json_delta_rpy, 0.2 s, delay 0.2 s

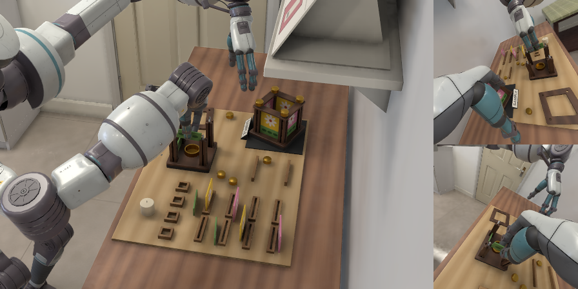R 648 228 136, -8 -5 -100, -26 96 -3, 0, tips 21 45 153, 33 63 154, 9 65 153. L 652 514 166, 0 -2 -100, -72 70 -1, 119, tips 21 14 152, 30 -130 154, 6 -130 154. Base. Camera 1351 -858 1114, -39 68 -62, 87 49 0

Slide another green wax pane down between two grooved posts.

{"right": {"position": {"x": -0.8, "y": -0.4, "z": -1.8}, "rotation": {"roll": 0.6, "pitch": -0.7, "yaw": 0.0}}}
